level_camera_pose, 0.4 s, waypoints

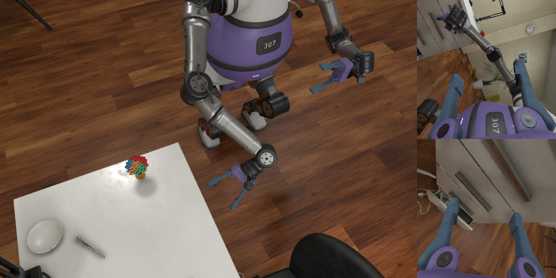R 65 1014 450, -68 61 -40, -71 -40 58, 100. L 405 791 795, -90 -1 -43, 0 -100 1, 100. Camera 1204, 1 83 56, 100 -2 0
R516754362432561460429460558100 L601698449410499457500400501100

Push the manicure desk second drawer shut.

done
